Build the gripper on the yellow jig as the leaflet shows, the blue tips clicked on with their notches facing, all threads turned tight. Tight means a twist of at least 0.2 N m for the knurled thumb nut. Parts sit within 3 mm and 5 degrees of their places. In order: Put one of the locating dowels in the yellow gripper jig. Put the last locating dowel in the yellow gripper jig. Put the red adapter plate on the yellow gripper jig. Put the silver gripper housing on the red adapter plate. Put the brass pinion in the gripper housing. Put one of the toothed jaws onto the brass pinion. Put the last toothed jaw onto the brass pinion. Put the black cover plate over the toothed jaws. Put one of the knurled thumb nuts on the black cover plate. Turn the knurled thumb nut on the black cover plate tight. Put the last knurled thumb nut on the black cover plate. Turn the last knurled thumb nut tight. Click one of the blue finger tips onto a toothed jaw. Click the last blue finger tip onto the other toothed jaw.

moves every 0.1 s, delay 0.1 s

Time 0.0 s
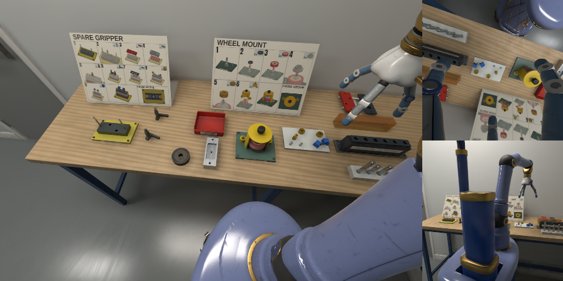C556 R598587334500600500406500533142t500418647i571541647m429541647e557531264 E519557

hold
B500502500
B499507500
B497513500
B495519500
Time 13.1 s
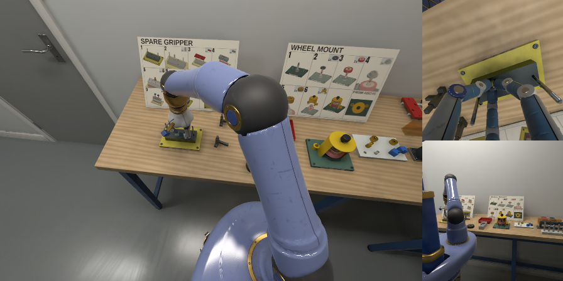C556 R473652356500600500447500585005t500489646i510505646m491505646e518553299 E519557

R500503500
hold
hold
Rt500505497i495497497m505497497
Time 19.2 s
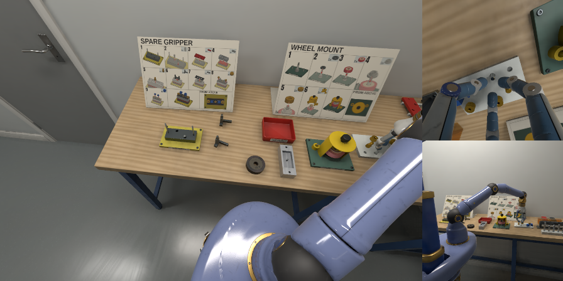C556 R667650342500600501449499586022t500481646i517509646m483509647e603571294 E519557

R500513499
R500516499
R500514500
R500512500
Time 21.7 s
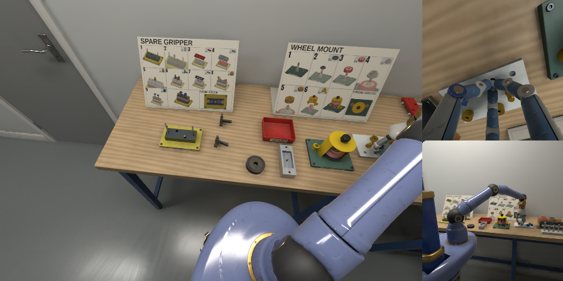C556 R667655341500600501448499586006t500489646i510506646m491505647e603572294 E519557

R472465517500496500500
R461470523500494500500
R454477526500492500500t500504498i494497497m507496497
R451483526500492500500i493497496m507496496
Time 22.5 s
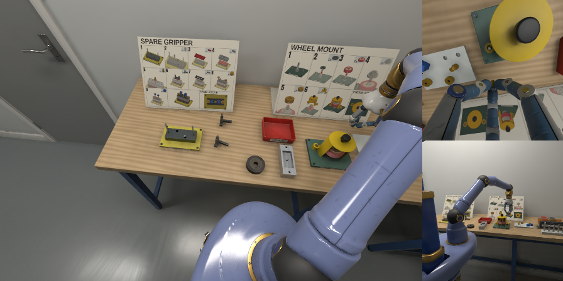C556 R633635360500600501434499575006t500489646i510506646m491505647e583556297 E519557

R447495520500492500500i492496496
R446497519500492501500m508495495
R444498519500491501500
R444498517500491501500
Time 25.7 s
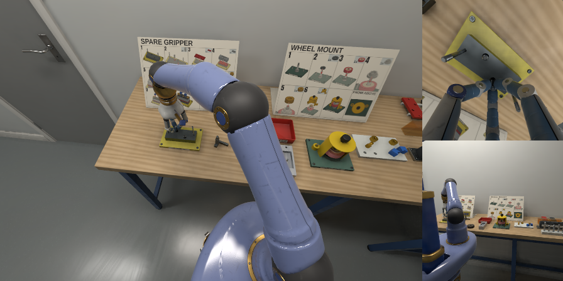C556 R464650364500600500400500494005t500489646i510505646m492505647e514561305 E519557

R501502500
R500505500499500501500
R500506500
R501506500500500500500
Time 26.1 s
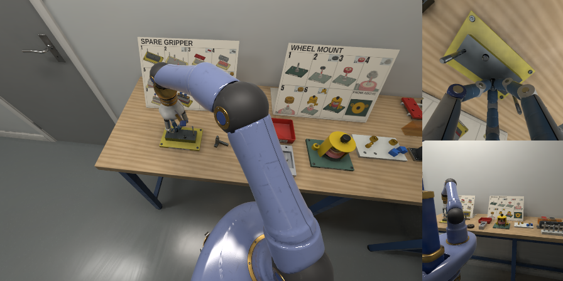C556 R464651364499600500400499494005t500489646i510505646m492505647e514562306 E519557

R501505499
R500505500
R500505500
hold
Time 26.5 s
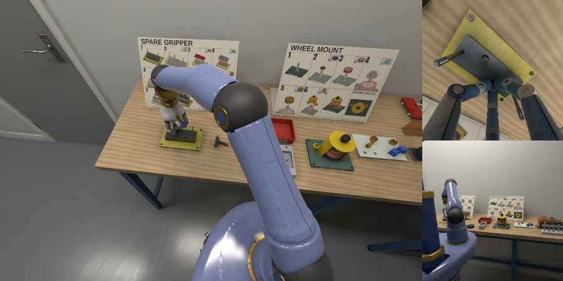C556 R464653364499600500400499494005t500489646i510505646m491505647e514562306 E519557

hold
hold
hold
E498500
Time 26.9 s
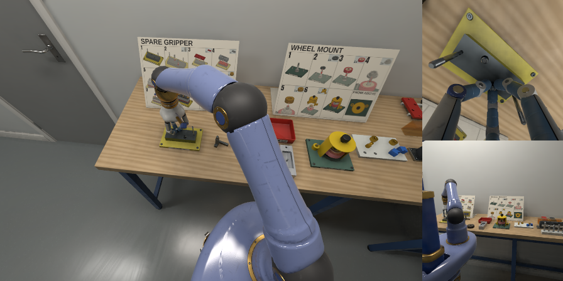C556 R464654364499600500400499494005t500489646i510505646m491505647e514563306 E519557

E481499
E452496
E420494
E399492
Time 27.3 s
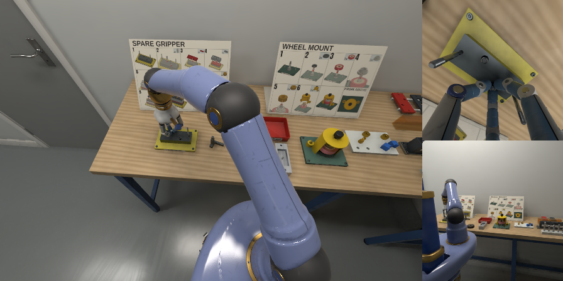C556 R454654361499600500401499487005t500489646i510505646m491505647e508563307 E515556

E397492
E415493
E447496
hold
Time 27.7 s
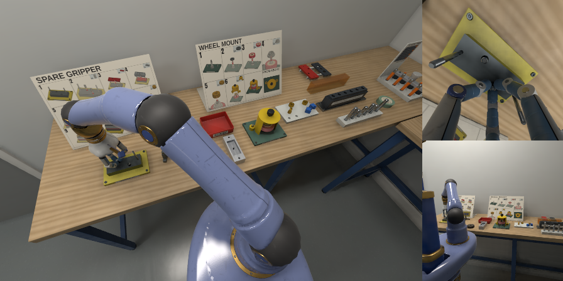C554 R406655330499600499415499448005t500489646i510505646m491505647e477563303 E491554

hold
hold
hold
hold
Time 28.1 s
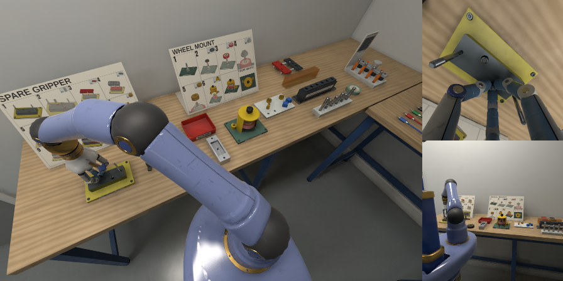C554 R397655321499600499420499441005t500489646i510505646m491505647e471563300 E486554

hold
Rt500504498i495497497m506497497
Rt500501499i498499499m502499499
Rt500499500i501500500m499500500
Rt500499500i501501500m499501500
Rt500498500i502501500m498501500
Rt500498500i502501500m498501500
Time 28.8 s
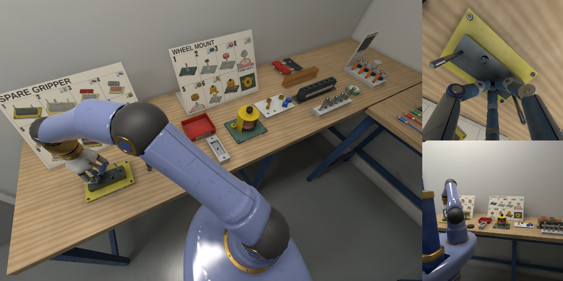C554 R397655321499600499420499441009t500487646i511506647m490506647e471563300 E486554

Rt500495500i504502500m494503500
Rt500496500i503502500m495503500
hold
hold
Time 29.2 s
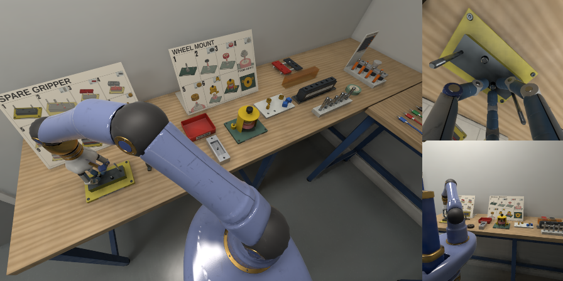C554 R397655321499600499420499441017t500483646i514508646m486508647e471563300 E486554

R500498500
R500489500
R500477500
R500465500
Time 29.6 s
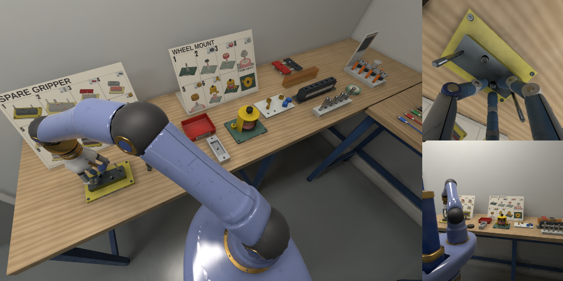C554 R397653321499600499420499441019t500482646i515509647m484509647e471563300 E486554

R500461500
R500465500
R501476500
R501488500
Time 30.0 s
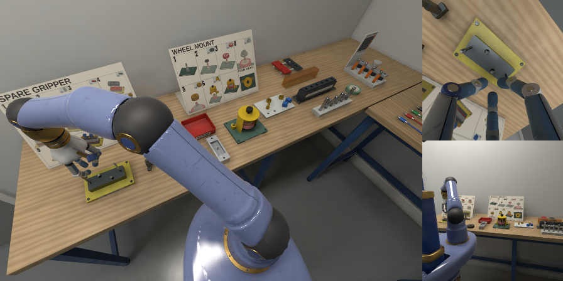C554 R397638321499600499420499441020t500482646i515509647m484509647e474559298 E486554

hold
hold
hold
B500498500
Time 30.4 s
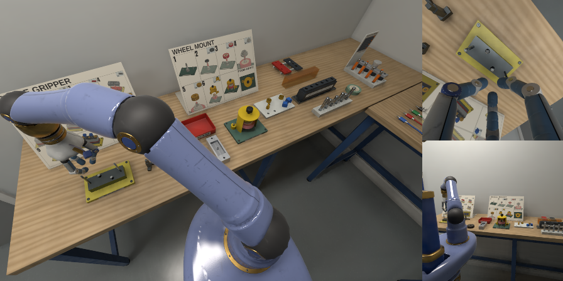C554 R397634321499600499420499441020t500482646i515509647m484509647e474558298 E486554

B502493500
B504485500
B506477500
R501499501 B508471500
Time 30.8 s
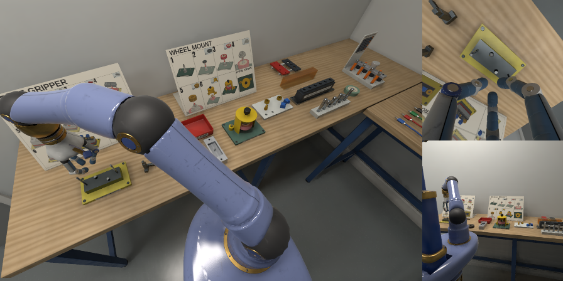C554 R397635321499600499420499440020t500482646i515509647m484509647e473558297 E486554

B510464500
B512457500
B513450500
B514446500
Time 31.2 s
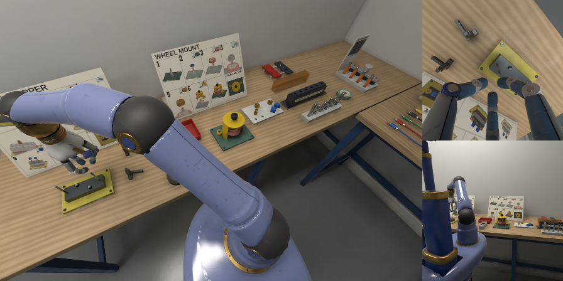C554 R397635321499600499420499440020t500482646i515509647m484509647e472558297 E486554

B516442501
R500500500 B517438501
B518434500
B518434500
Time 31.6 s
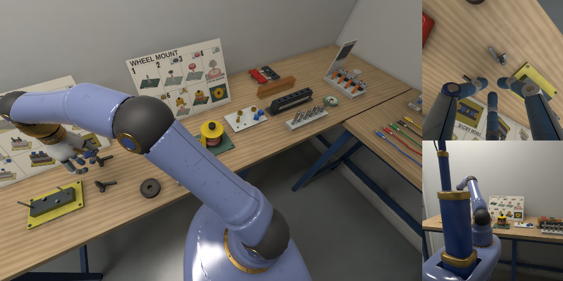C554 R397635321499600499420499441020t500482646i515509647m484509647e471558296 E486554

B518431501
B518431500
B519431500
B518433500
